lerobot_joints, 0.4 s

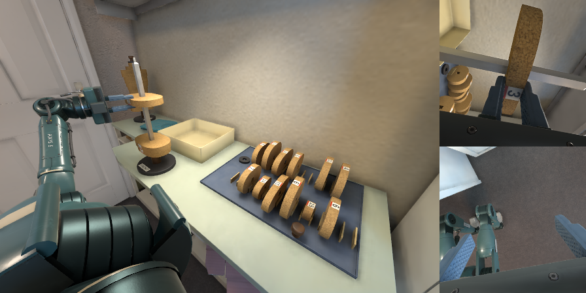R joints 0 106 30 120 -60 106 -141, 300 -358 222, 0 0 -100, 0 -100 0, 110. L joints 150 123 -79 73 -66 85 -140, 218 718 296, 99 -10 1, -1 0 100, 21. Torso joints 248. Base. Head 50 28. Camera 87 70 424, 57 68 -47, 77 -64 0
{"right_j1.pos": 0.0, "right_j2.pos": 106.0, "right_j3.pos": 29.9, "right_j4.pos": 120.4, "right_j5.pos": -60.1, "right_j6.pos": 105.9, "right_j7.pos": -141.0, "right_grip.pos": 100, "left_j1.pos": 149.8, "left_j2.pos": 122.6, "left_j3.pos": -78.6, "left_j4.pos": 73.1, "left_j5.pos": -66.4, "left_j6.pos": 85.1, "left_j7.pos": -140.1, "left_grip.pos": 19, "t1.pos": 248.1, "forward.pos": 0.0, "left.pos": 0.0, "turn_left.pos": 0.0, "pan.pos": 50.0, "tilt.pos": 28.1}

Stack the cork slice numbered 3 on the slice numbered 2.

{"right_j1.pos": -0.2, "right_j2.pos": 106.1, "right_j3.pos": 29.9, "right_j4.pos": 120.3, "right_j5.pos": -60.1, "right_j6.pos": 105.8, "right_j7.pos": -141.0, "right_grip.pos": 100, "left_j1.pos": 153.2, "left_j2.pos": 132.2, "left_j3.pos": -87.5, "left_j4.pos": 73.0, "left_j5.pos": -64.5, "left_j6.pos": 83.7, "left_j7.pos": -151.7, "left_grip.pos": 15, "t1.pos": 248.1, "forward.pos": 0.0, "left.pos": 0.0, "turn_left.pos": 0.0, "pan.pos": 49.9, "tilt.pos": 28.0}
